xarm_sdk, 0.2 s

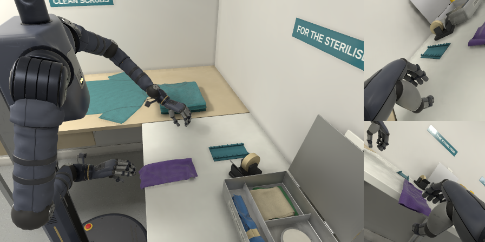R 212 -49 870, 70 -9 -71, 70 -8 71, 62, tips 15 8 124, 21 85 125, 4 85 125, -13 85 122, -28 88 109. L 518 180 912, 26 -23 -94, -70 63 -35, 34, tips 15 -22 124, 21 -71 126, 4 -72 125, -12 -72 122, -28 -74 109. Base. Camera 236 -794 1611, 23 80 -56, 96 -28 -1
right.set_servo_cartesian([212.2, -48.9, 869.6, 135.0, 0.2, 82.9])
right.set_gripper_position(547)
right.move_thumb(15.1, 8.0, 124.2)
right.move_index(20.8, 84.8, 125.0)
right.move_middle(3.8, 84.9, 124.9)
right.move_ring(-12.7, 85.5, 121.9)
right.move_little(-27.7, 87.8, 109.4)
left.set_servo_cartesian([517.6, 179.6, 911.8, -159.7, 0.0, -132.0])
left.set_gripper_position(301)
left.move_thumb(15.0, -22.3, 124.1)
left.move_index(20.8, -71.0, 125.6)
left.move_middle(3.9, -71.6, 125.3)
left.move_ring(-12.3, -71.9, 121.9)
left.move_little(-27.6, -73.6, 108.9)
base.move(0.0, 0.0, 0.0)

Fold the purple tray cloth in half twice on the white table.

right.set_servo_cartesian([214.3, -49.5, 867.7, 134.0, 0.0, 83.4])
right.set_gripper_position(458)
right.move_thumb(15.1, 14.0, 124.2)
right.move_index(20.8, 79.8, 125.0)
right.move_middle(3.8, 79.9, 124.9)
right.move_ring(-12.7, 80.5, 121.8)
right.move_little(-27.7, 83.8, 109.4)
left.set_servo_cartesian([517.4, 179.7, 911.9, -159.7, 0.0, -132.0])
left.set_gripper_position(297)
left.move_thumb(15.0, -22.4, 124.1)
left.move_middle(3.8, -71.6, 125.8)
left.move_little(-27.4, -73.4, 108.8)
